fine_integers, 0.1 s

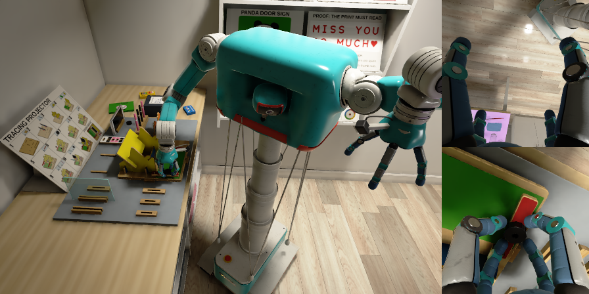R 316 -291 57, 4 -6 -100, 97 23 3, 34, tips 0 -24 123, 24 0 123, 0 23 123, -23 0 123. L 265 390 464, 0 0 -100, 0 -100 0, 126, tips 0 73 123, 73 0 123, 0 -73 123, -73 0 123. Base. Camera 829 377 862, -61 -47 -63, -62 78 2
31612,-29108,5656,19069,24059,-337,3354,0,-2355,12305,2357,0,12326,0,2339,12322,-2323,0,12320,26511,39020,46378,31414,5,-14,12610,0,7273,12312,7280,0,12308,0,-7279,12309,-7278,0,12309,0,0,0

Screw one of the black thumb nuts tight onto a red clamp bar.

31609,-29034,5756,12405,28181,-557,3429,0,-2326,12304,2319,0,12323,0,2304,12320,-2308,0,12315,26496,39036,46383,31419,12,-7,12610,0,7273,12311,7281,0,12308,0,-7279,12308,-7279,0,12309,0,-4,0
